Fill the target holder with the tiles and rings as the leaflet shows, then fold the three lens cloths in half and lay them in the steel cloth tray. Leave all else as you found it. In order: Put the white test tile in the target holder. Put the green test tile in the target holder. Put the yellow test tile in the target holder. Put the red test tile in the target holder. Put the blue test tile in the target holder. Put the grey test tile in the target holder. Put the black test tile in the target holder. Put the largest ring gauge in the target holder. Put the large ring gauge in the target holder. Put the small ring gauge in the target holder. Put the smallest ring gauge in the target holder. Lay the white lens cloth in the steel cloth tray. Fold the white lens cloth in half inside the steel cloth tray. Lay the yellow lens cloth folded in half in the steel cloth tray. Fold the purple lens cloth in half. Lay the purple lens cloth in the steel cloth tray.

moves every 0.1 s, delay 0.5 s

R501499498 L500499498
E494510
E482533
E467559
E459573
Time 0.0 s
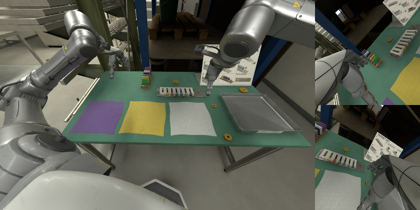C547 R553566346500600500539500592104t509490633i525612635m507613635r489613631e622523284 L449571381500600500461500408104t509510633i525388635m507387635r489387631e374568320 E523547

E463565
L501498499
R500499499
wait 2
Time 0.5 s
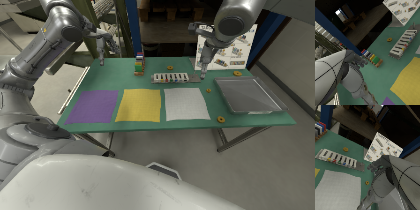C558 R540563354500600500528500596104t509490633i525612635m507613635r489613631e615519300 L432567377500600500472500404104t509510633i525388635m507387635r489387631e365564308 E517558

hold
hold
hold
R501498499 L501498499
R501493499e500495500 L501493499e501495501
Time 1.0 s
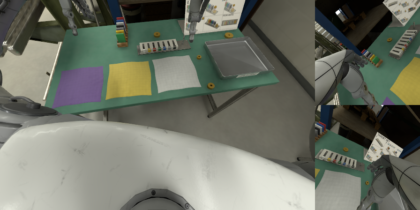C566 R530561360500600500520500598104t509490633i525612635m507613635r489613631e609517312 L421565374500600500480500402104t509510633i525388635m507387635r489387631e359562300 E512566

R501486498e500487501 L501485498e501487501
R501478498e500480501 L500477498e501479501
R501473498e499477500 L501473498e501475502
R501473499e499477500 L501473499e501475503
R501475499e499479500 L501475499e501478502
R501479499e500481501 L501478499e501480501
R501479498e500481501 L501478498e501480501
R500477498e499479501 L501476498e501479501
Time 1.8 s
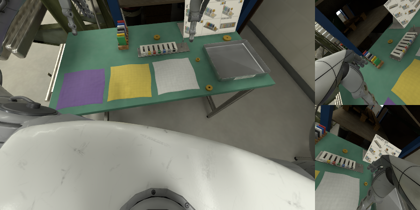C566 R530561360500600500520500598104t509490633i525612635m507613635r489613631e609518312 L421565374500600500480500402104t509510633i525388635m507387635r489387631e359563300 E512566

R500478498e499479501 L501478498e501480501
R501484499e500483501 L500484499e501484500
R501493499 L500492499e501492500
L501498499
hold
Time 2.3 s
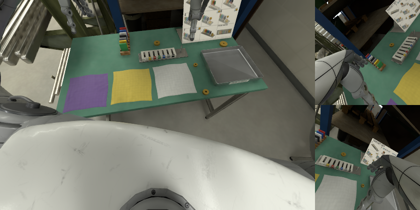C566 R530560360500600500520500598104t509490633i525612635m507613635r489613631e609518312 L421564374500600500480500402104t509510633i525388635m507387635r489387631e359562300 E512566

hold
hold
hold
B505499503
B514496508
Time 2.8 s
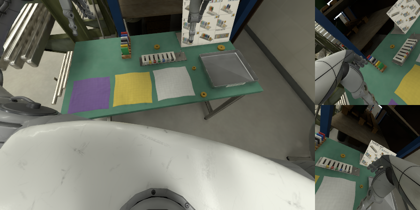C566 R530562360500600500520500598104t509490633i525612635m507613635r489613631e609517312 L421566374500600500480500402104t509510633i525388635m507387635r489387631e359563300 E512566

B525493513
B535491518
B542490522
B547488525
B550488526
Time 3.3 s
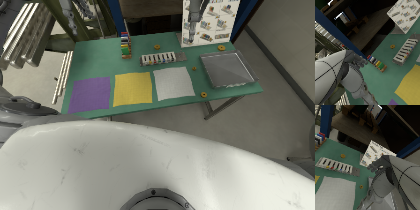C566 R530561360500600500520500598104t509490633i525612635m507613635r489613631e610517313 L421565374500600500480500402104t509510633i525388635m507387635r489387631e360563301 E512566

B549488526
L500498497 B546489524
B540490521
B533492517
B523494513
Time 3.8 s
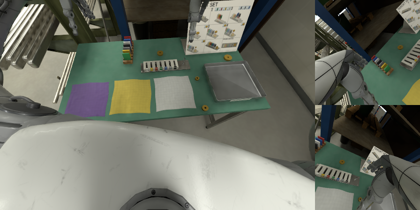C566 R530561360500600500520500598104t509490633i525612635m507613635r489613631e609517312 L421566374500600500480500402104t509510633i525388635m507387635r489387631e359563300 E512566

B512497507
hold
hold
hold
hold
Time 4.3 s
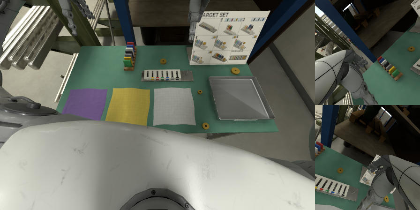C566 R530562359500600499520500598104t509490633i525612635m507613635r489613631e609517311 L421566373500600500480500402104t509510633i525388635m507387635r489387631e358562298 E512566

hold
hold
hold
hold
hold
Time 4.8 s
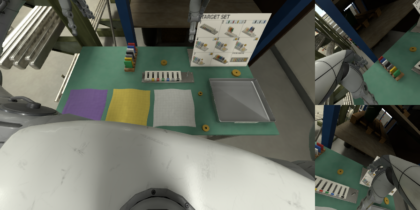C566 R530561360500600500520500598104t509490633i525612635m507613635r489613631e609517312 L421565374500600500480500402104t509510633i525388635m507387635r489387631e359562300 E512566

hold
E499490
E497466
E494438
E493421
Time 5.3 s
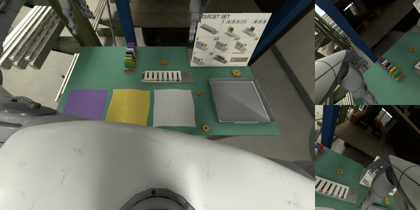C566 R530561360500600500520500598104t509490633i525612635m507613635r489613631e609517312 L421565374500600500480500402104t509510633i525388635m507387635r489387631e359562300 E512566

E493425
E496449
hold
hold
hold
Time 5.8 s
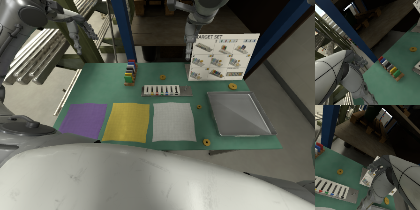C554 R528564357500600500519500598104t509490633i525612635m507613635r489613631e608520310 L419568369500600500481500402104t509510633i525388635m507387635r489387631e358565294 E511554

hold
hold
hold
hold
Li499500500m500507500r500502500
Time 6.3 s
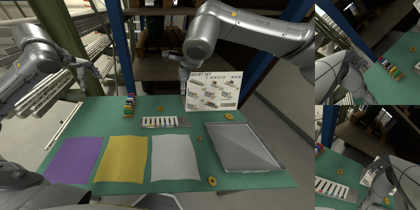C544 R527568354500600500517500598104t509490633i525612635m507613635r489613631e607523309 L417572365500600500483500402104t509510633i525388635m507387635r489387631e357569289 E510544

Li496500500m499528494r499521500
Li493500500m499554474r499555485
Li493500500m500555451r500563458
Lm501534457r501545444
Lm501512472r502516457
Lm501502490
Lm500501495r501500494
hold
R503500498 L502500500500501500500t501495501i500508502
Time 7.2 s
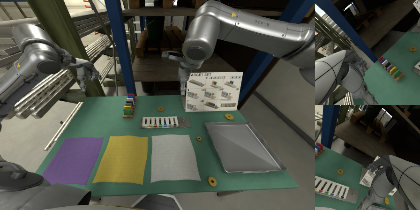C544 R527568354500600500517500598104t509490633i525612635m507613635r489613631e607523309 L417572365500600500483500402076t509510633i518388635m506448599r488450604e357569289 E510544

R507501498 L503502502501503501500t501491501i499512502r500500499
R514503498500501500500 L505505506502507501500t502489501i500514501
R523506497 L507509511502512501500t502490500i500511500
R528508496500501500500 L509512514502515502500t502491500i500502500
R529509497 L510513515503516502500t501498500i500502500
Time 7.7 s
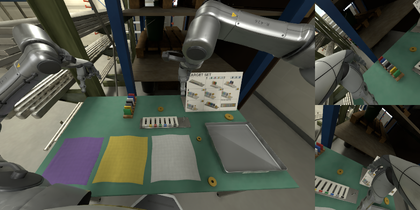C544 R527568354500600500517500598104t509490633i525612635m507613635r489613631e607524309 L417572366500600500482500402073t509510633i517388634m507453581r490457572e357569290 E510544

R529509497500502500500 L510512515503517502500t501497500
R529509496 L509513514503516502500t500494500i500508500m500500499r500500499
R529508496500502500500 L509513514503516502500t500501500i500499500r499500500
R530508496 L509513515503516502500t500499500i500500499
R529508497500501500500 L509512515503516502500t500501500r500500501
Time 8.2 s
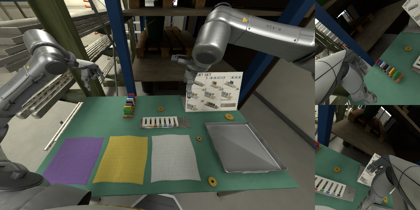C544 R537571354500600500519500598104t509490633i525612635m507613635r489613631e617526303 L420577372498600503464502407050t511495634i516403636m506453581r490457571e360573292 E510544

R529509497500502500500 L509512515504516502500m500500501
R529509497 L509513515504516501500
R529509496500501500500 L509513514503516501500
R529508496500501500500 L509513514503516502500
R529508496500502500500 L509512515503515502500
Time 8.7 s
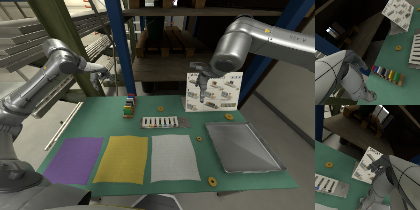C544 R552576352500600500521500598104t509490633i525612635m507613635r489613631e628529293 L424584381495600508437503423047t511493634i516406635m506453580r489457571e364577297 E510544

R529509496 L509513515503515502500
R529509497500502500500 L509513515503516502500
R529508497 L509512515503516502500
R529508497 L509513515503516502500
R529509496501501500500 L509513515503516502500
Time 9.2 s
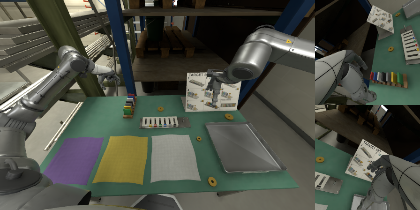C544 R566581351500600500524500597104t509490633i525612635m507613635r489613631e636532283 L428591389495599515418505443047t512492634i517406635m506453581r489457572e368580302 E510544

R529509496501502500500 L508514515503516502500
R529508497500502500500 L509518516503516502500
R528508497500502500500 L510524518503515503500
R528508497 L512532518502512502500
R529509497500501500500 L512538516502507501500
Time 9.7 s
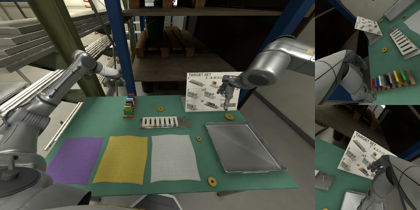C544 R583586350500600500526500596104t509490633i525612635m507613635r489613631e645534269 L434600399497598521404503473047t512492634i517406635m506453581r489457572e377582311 E510544

R526508496500502500500 L510538512501503501500
R520506496 L507532508
R515504497 L505523505501500500500
R509502498 L503515503
R505501499 L501508501
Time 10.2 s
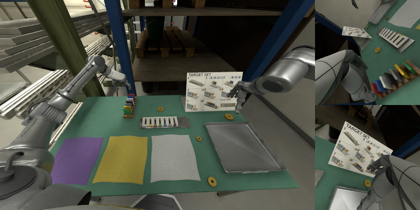C544 R596591349500600500529500596104t509490633i525612635m507613635r489613631e648534260 L438611408500597525400501498047t512492634i517406635m506453581r489457572e386584319 E510544

hold
R500499499
hold
hold
L500499499
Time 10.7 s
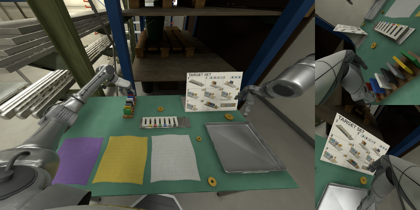C544 R607594348500600500530500595104t509490633i525612635m507613635r489613631e650534253 L442627413500597525400500501047t512492634i517406635m506453581r489457572e393590321 E510544

hold
R499498498 L500498498
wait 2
R499499499
hold
L500500499t500501500i500503501
L500502499500499500500t501497500
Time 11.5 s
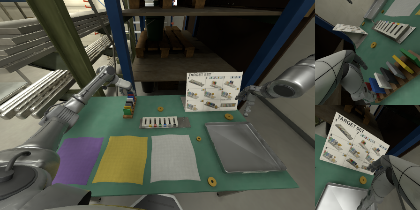C544 R607594348500600500530500595104t509490633i525612635m507613635r489613631e650534252 L442628413500597526400500501047t512492634i517406635m506453581r489457572e393590321 E510544

L500505498
L500511497500498499500
L501516496501497499500t500499500i500503500m500500499r500500499
L501518496501497499500t500492499i500511499m500500497r500500497
L500518497500498500500t500499500i500499500m500500499r500500499
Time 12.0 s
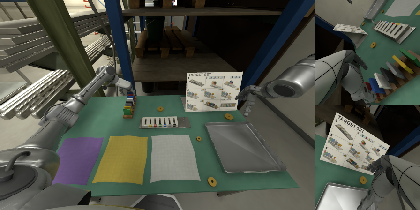C544 R607594348500600500531500595104t509490633i525612635m507613635r489613631e650534253 L442628413500597526400500500046t512492634i517408636m506453581r489457572e393590321 E510544

L500515498500499500500t500501500m500500501r500500501
L500512499
L500507499
L500504499
hold
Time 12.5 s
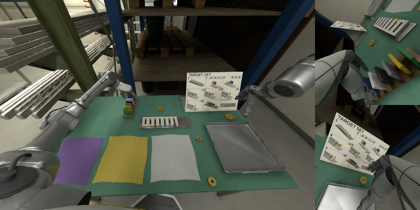C544 R607594348500600500530500595104t509490633i525612635m507613635r489613631e650534253 L443637412500597526400501496035t513486634i517416635m506453579r489457570e393595318 E510544

hold
hold
Lt500498500i499502500
Lt501495500i500505500
Lt501492500i500508500
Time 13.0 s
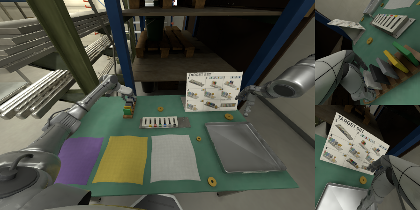C544 R607594348500600500531500595104t509490633i525612635m507613635r489613631e650534253 L443641412500597526400501496042t512489634i517409636m506453580r489457572e394597318 E510544

Lt501491500i500510500
Lt501492500i500511500
Lt499505500i500506500
Lt499500500i501505499
Lt500490498i501511497m500500497r500500497
Lt502479496i502516496
Lt502478496i502517496m500500496r500500497
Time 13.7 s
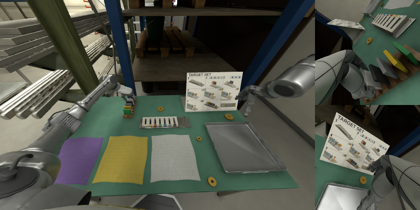C544 R607594348500600500531500595104t509490633i525612635m507613635r489613631e650534253 L443641412500597526400501496030t513482634i516418636m507453580r489457572e394597318 E510544

Lt502478496i502520496m500500497r500500497
Lt502479496m500500497r500500497
Lt502479496m500500497r500500497
Lt502479496m500500497r500500497
Lt502479496m500500497r500499497
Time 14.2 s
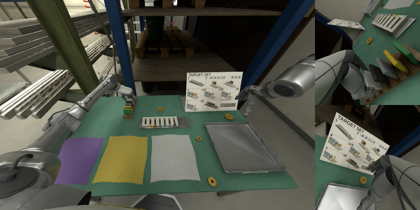C544 R607594348500600500531500595104t509490633i525612635m507613635r489613631e650534253 L443641412500597526400501496028t513482634i517421635m507453577r489456569e394597318 E510544

L499496499t502479496m500500497r500499497
L499492499t502479496m500500497r500499497
L500484499t502479496m500500497r500499498
L500474499t502479496m500499498
L500464499t502479496m500499498r500498499
